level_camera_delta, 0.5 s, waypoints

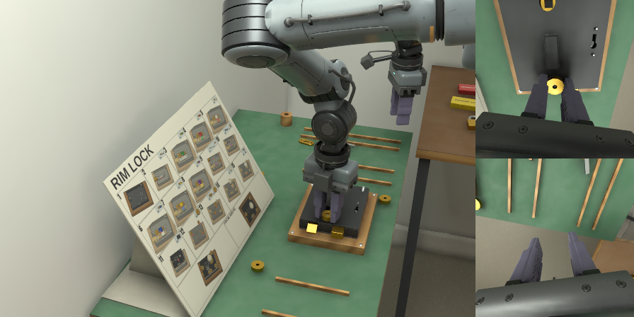R 370 695 1335, 0 100 0, -7 0 100, 40. L 169 762 1044, 0 100 0, 85 0 -52, 23. Base. Camera 826, -1 52 86, 100 2 0

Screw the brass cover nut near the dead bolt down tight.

R500499500 L500500501500521500515 B500500500
